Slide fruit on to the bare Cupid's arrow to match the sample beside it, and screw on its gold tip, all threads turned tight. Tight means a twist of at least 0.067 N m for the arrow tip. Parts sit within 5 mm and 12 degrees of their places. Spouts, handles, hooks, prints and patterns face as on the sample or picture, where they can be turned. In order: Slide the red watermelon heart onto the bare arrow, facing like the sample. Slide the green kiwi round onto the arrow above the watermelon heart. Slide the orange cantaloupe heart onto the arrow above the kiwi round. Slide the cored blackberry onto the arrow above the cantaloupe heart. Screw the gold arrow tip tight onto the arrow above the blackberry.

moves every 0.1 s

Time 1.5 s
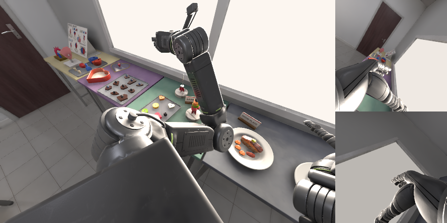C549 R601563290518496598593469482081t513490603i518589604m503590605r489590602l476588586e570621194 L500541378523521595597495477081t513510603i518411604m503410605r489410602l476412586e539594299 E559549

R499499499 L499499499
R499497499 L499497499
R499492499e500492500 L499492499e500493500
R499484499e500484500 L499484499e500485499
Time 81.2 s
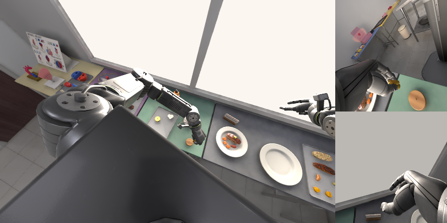C562 R620605309474582551589500546021t513516604i513563605m505537563r491534555l482532550e612584201 L539676292500600501448499585002t512467604i520453605m505452605r492466549l482466544e468596331 E537562

L499451499e493474517
L499451500i499507498r500499499l500499499
L499451499
L499450500
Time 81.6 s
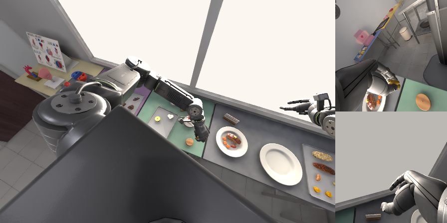C562 R620605309474582551589500546021t513516604i513563605m505537563r491534555l482532550e612584201 L539659292500600501448499585002t512467604i521454606m505452605r492466548l482465543e466587337 E537562

L499451499r499499499
L499453499
L499462499
L499473499e500486505
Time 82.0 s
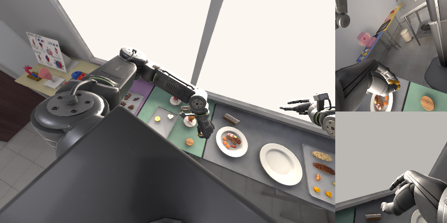C562 R620605309474582551589500546021t513516604i513563605m505537563r491534555l482532550e612584201 L539644292500600501448499585002t512467604i521454606m505452605r491465548l482465543e464580340 E537562

L499485499e501491503
Le502496501
L499498500
hold
hold
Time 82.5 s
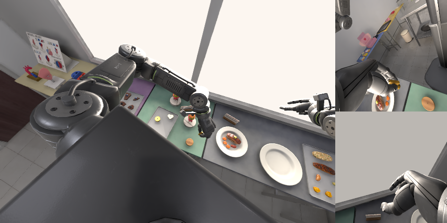C562 R620605309474582551589500546021t513516604i513563605m505537563r491534555l482532550e612584201 L539641292500600501448499585002t512467604i521454606m505452605r491465548l482465543e463577341 E537562

L498500502500497500500
L497500506500492500500
L495501511500486500500
L494502515500482500500
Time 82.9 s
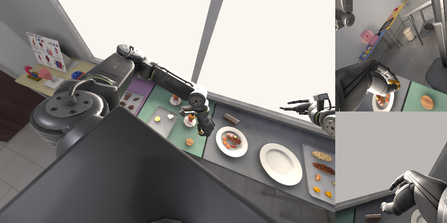C562 R620605309474582551589500546021t513516604i513563605m505537563r491534555l482532550e612584201 L538641294500600501441499581002t512467604i521454606m505452605r491465548l482465543e461577341 E537562

L493503518500479500500
L493503519500477500500
L493503520500476499500
L493503520500476499500
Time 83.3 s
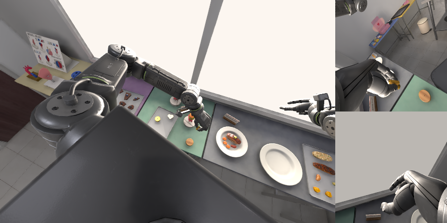C562 R620605309474582551589500546021t513516604i513563605m505537563r491534555l482532550e612584201 L537642300500600500422500562002t512467604i521454606m505452605r491465548l482465543e453577341 E537562

L493504520500477500500t503487496i498507497r500499499
L493503519500477500500
L494503520500477500500
L493503521500476500500e483503496
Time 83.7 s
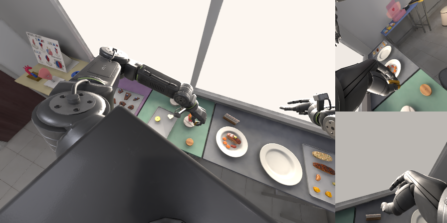C562 R620605309474582551589500546021t513516604i513563605m505537563r491534555l482532550e612584201 L535644307500600500409500541002t513467605i521454606m505452605r491464547l482465543e446579339 E537562

L493504521500476500500
L493504521501476500500
L493504521501477500500
L493503521501477499500
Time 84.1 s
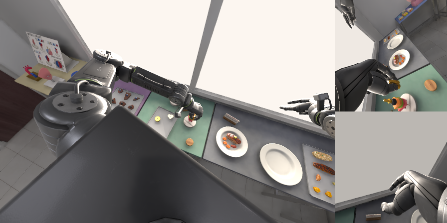C562 R620605309474582551589500546021t513516604i513563605m505537563r491534555l482532550e612584201 L533645315499600500401499510002t513467605i521454606m505452605r491464547l482465543e440580337 E537562

L493503521500477499500
L493503519500476500500
L494503518500476500500
L494503517501476500500
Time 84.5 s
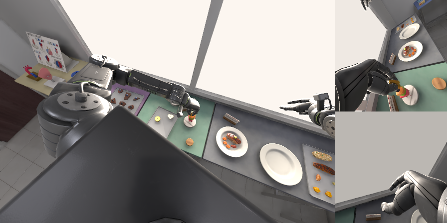C562 R620605309474582551589500546021t513516604i513563605m505537563r491534555l482532550e613584201 L531646323500600499402500482002t513467605i521454606m505452605r491464547l482465543e437583335 E537562

L494503517501476500500
L494502517501477500500
L494502518500477500500
L494502518500477500500
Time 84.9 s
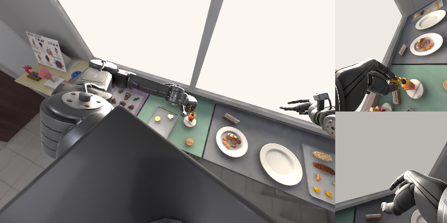C562 R620605309474582551589500546021t513516604i513563605m505537563r491534555l482532550e612584201 L529647329500600500411500455002t513467605i521454606m505452605r491464547l482465543e435587333 E537562

L494503518500476500500e504506498
L494503519501476500500
L494503519501476500500
L493503519501477500500
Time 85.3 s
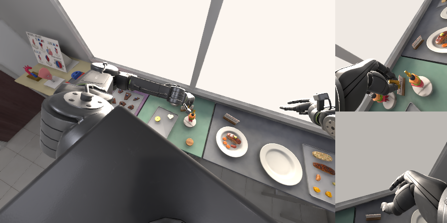C562 R620605309474582551589500546021t513516604i513563605m505537563r491534555l482532550e612584201 L527649336500600500427500431002t513467605i521454606m505452605r491464547l482465543e436589332 E537562

L494503519500477500500
L494503518500477500500m500505498
L494503518500476500500
L494503518501476501500
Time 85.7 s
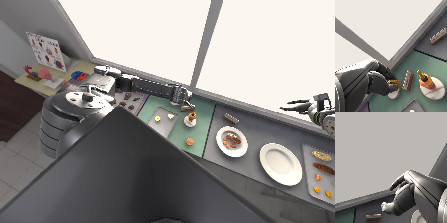C562 R620605309474582551589500546021t513516604i513563605m505537563r491534555l482532550e612584201 L525650343500600499449500414002t513467605i521454606m506451605r491464547l482465543e438592331 E537562

L494503518501476501500e512506500
L494503517500477500500e515498505
L495502516500477500500e521477518
L495502517500477500500e529461527
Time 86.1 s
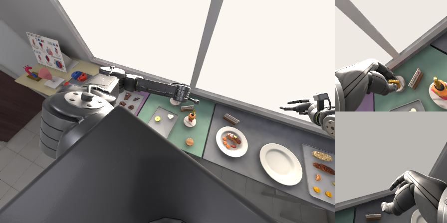C562 R620605309474582551589500546021t513516604i513563605m505537563r491534555l482532550e612584201 L523651349500600499476499403002t513467605i521454606m506451605r491464547l482465543e443591333 E537562

L493502519501476501500e533454528
L492502521500476501500e532460521
L492502522500476500500e529466515
L492502522500476500500e527474510
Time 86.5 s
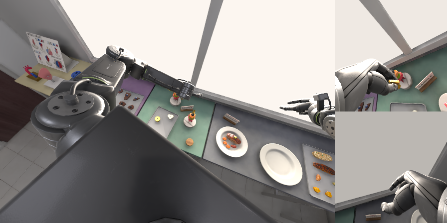C562 R620605309474582551589500546021t513516604i513563605m505537563r491534555l482532550e612584201 L521653356500600500504500400002t513467605i521454606m506451605r491464547l482465543e453577341 E537562

L492502522500476500500e525482506
L493502521500476501500e524486504
L493503521500477500500e522490502
L494503520500477500500e522493501
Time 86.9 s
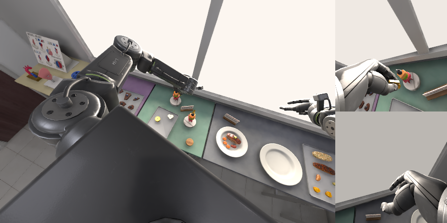C562 R620605309474582551589500546021t513516604i513563605m505537563r491534555l482532550e612584201 L519654364500600500533500405002t513467605i521454606m506451605r491464547l482465543e461571343 E537562

L494502520500477500500e522494500
L493502520500476501500e522496499
L493502520501476501500e522497498
L494503519501477500500e521499497
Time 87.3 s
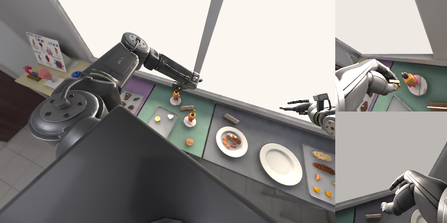C562 R620605309474582551589500546021t513516604i513563605m505537563r491534555l482532550e612584201 L517655371500600500558500419002t513467605i521454606m506451605r491464547l482465543e468569342 E537562

L494503519501477500500e522501496
L494502519500477500500e521502495
L494502518500478500500e522505495
L494501516500481500500e520504495
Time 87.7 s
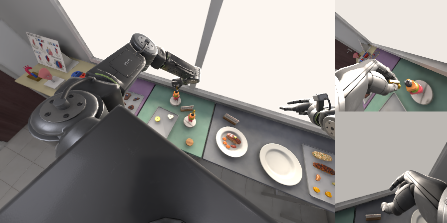C562 R620605309474582551589500546021t513516604i513563605m505537563r491534555l482532550e612584201 L515656378500600500578500438002t513467605i521454606m506451605r491464547l482465543e475570341 E537562

L495501511500486500500e515503495
L496500507500491500500e511502496
L498500503500495500500
hold
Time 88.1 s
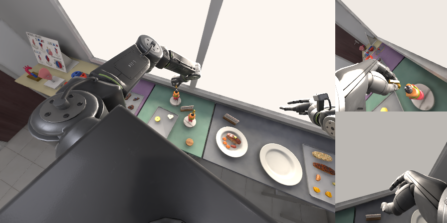C562 R619605309474582551589500546021t513516604i513563605m505537563r491534555l482532550e612584201 L514657381500600499586500449002t513467605i521454606m506451605r491464547l482465543e479570340 E537562

hold
hold
L500506500
L501513501501500500500e514509494
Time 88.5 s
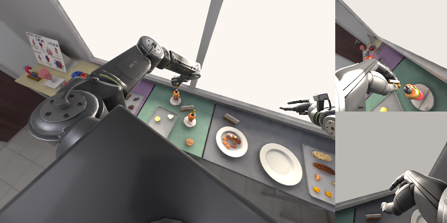C562 R620605309474582551589500546021t513516604i513563605m505537563r491534555l482532550e612584201 L514658382500600500586500450002t513467605i521454606m506451605r491464547l482465543e479571340 E537562

L501515501e515509493
L500512500
L500508499
L499507499
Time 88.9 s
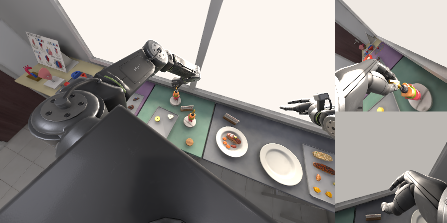C562 R619605309474582551589500546021t513516604i513563605m505537563r491534555l482532550e612584201 L515662382500600500587500450002t513467605i521454606m506451605r491464547l482465543e483573338 E537562

L499506499
L499506499
hold
hold
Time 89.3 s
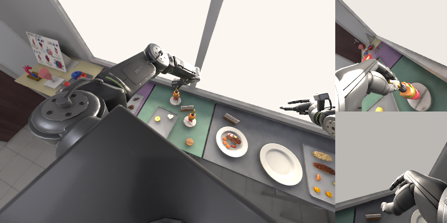C562 R620605309474582551589500546021t513516604i513563605m505537563r491534555l482532550e612584201 L515664382500600500586500450002t513467605i521454606m506452605r491464547l482465543e484575337 E537562

hold
hold
L498501500500510500500t504480491i497511495m499508496
L498502500500527500500t505471484i496516492m498513493r500500501
L498502500500543500500t505470484
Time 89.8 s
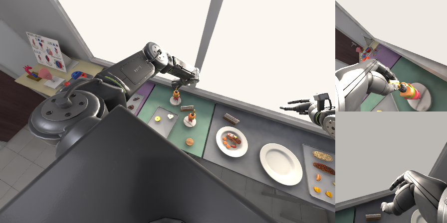C562 R620605309474582551589500546021t513516604i513563605m505537563r491534555l482532550e612584201 L515664382500600501580501441001t512467604i519454605m505452604r491464547l482465543e482574338 E537562

L498502500500552500500m499512494r500499500
L497502500499554500500i500517492m501510495
L497502500499554500500i501518491r500500499
L498502500499555500500
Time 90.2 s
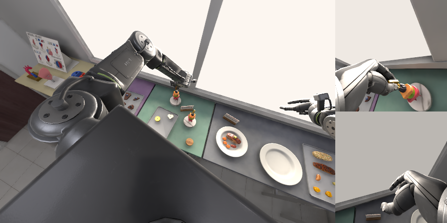C562 R620605309474582551589500546021t513516604i513563605m505537563r491534555l482532550e612584201 L515664383500600501531501405000t513467605i518453605m505454604r491463547l482465543e471568343 E537562

L499502500500555500500
L499502500500555500500
L499502500500555500500t503470484i498517492m499509496
L499502500500555500500
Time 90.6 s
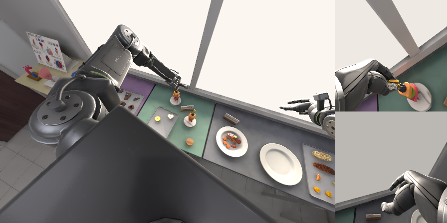C562 R620605309474582551589500546021t513516604i513563605m505537563r491534555l482532550e613584201 L515664383500600500467500406000t513467605i518454605m505454604r492464547l482465543e460565344 E537562

L499502500500555500500
L499502500500555500500
L499502500499555500500
L499502500499555500500
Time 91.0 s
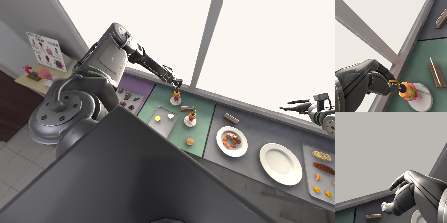C562 R620605309474582551589500546021t513516604i513563605m505537563r491534555l482532550e613584202 L516664383500600501416500446000t513467605i517453605m505454604r492464547l482465543e457564345 E537562

L499502500500555500500
L499502499500555500500t502470484
L499502499500555500500
L499502499500545500500
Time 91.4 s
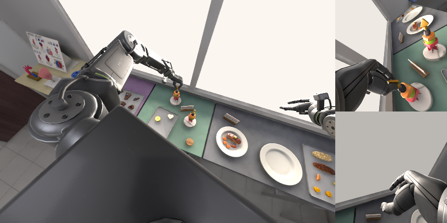C562 R620605309474582551589500546021t513516604i513563605m505537563r491534555l482532550e613584201 L516664383500600501400500500000t513467605i517453605m505454604r492464547l482465543e463570343 E537562

L499502498500527500500
hold
hold
L499501499500501500500t501470484
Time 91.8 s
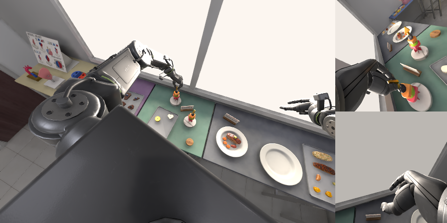C562 R620605309474582551589500546021t513516604i513563605m505537563r491534555l482532550e613584201 L515664383500600500405500531000t513467605i517453605m505454604r492464547l482465543e467575341 E537562

hold
hold
hold
L500498499t500484494i500510497m500505498
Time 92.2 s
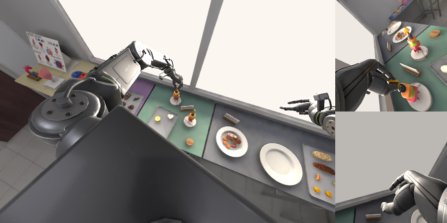C562 R620605309474582551589500546021t513516604i513563605m505537563r491534555l482532550e613584201 L515664383500600500405500531000t512467605i517453605m505454604r492464547l482465543e467575341 E537562

L500497499t501500500i500500501m500501500
L500495499t500501500i500499500m500499500
L499494499500499500500t500501499i499498499m500498499e495497501
L499492498500492500500t499501499i499498499m500498499e485492503
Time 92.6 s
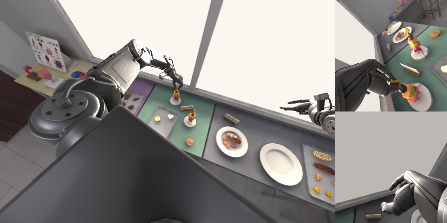C562 R620605309474582551589500546021t513516604i513563605m505537563r491534555l482532550e612584201 L515664382500600500405500531005t513470605i517452606m505453605r492464547l482465543e466574341 E537562

L499491498500484500500t499501500i499497500m500497500e477490505
L499492498500478500500t499509500i501492500m500492501r500501503l500500501e474488504
L500493499500475500500t500507500i502494500m500493501l500502505e477488503
L500495499500465500500i503496500r500502504l500501503e480482503
